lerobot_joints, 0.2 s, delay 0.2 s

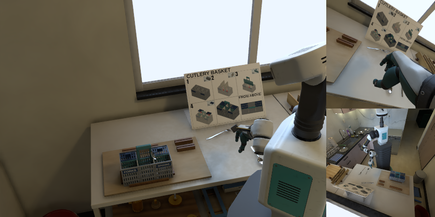R joints -31 35 135 -10 -78 82, 312 -374 129, 22 5 -97, 60 -79 10, 32, tips 15 14 124, 15 79 125, 6 43 74, -10 40 66, -22 39 59. Torso joints 458. Base. Camera -132 721 1129, 51 -65 -56, -82 -57 -7
{"j1.pos": -31.0, "j2.pos": 35.4, "j3.pos": 135.1, "j4.pos": -9.5, "j5.pos": -77.5, "j6.pos": 82.4, "grip.pos": 34, "thumb_x.pos": 14.9, "thumb_y.pos": 13.9, "thumb_z.pos": 124.2, "index_x.pos": 15.0, "index_y.pos": 79.4, "index_z.pos": 125.2, "middle_x.pos": 6.3, "middle_y.pos": 43.1, "middle_z.pos": 73.8, "ring_x.pos": -10.0, "ring_y.pos": 39.9, "ring_z.pos": 66.1, "little_x.pos": -21.7, "little_y.pos": 39.2, "little_z.pos": 59.2, "t1.pos": 458.3, "forward.pos": 0.0, "left.pos": 0.0, "turn_left.pos": 0.0}

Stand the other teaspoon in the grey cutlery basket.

{"j1.pos": -33.7, "j2.pos": 29.7, "j3.pos": 131.7, "j4.pos": -19.4, "j5.pos": -84.3, "j6.pos": 108.6, "grip.pos": 34, "thumb_x.pos": 14.5, "thumb_y.pos": 14.4, "thumb_z.pos": 124.2, "index_x.pos": 14.9, "index_y.pos": 79.3, "index_z.pos": 125.2, "middle_x.pos": 6.3, "middle_y.pos": 43.2, "middle_z.pos": 73.2, "ring_x.pos": -10.0, "ring_y.pos": 39.7, "ring_z.pos": 66.3, "little_x.pos": -21.5, "little_y.pos": 39.2, "little_z.pos": 59.3, "t1.pos": 458.3, "forward.pos": -0.1, "left.pos": -0.2, "turn_left.pos": 0.0}
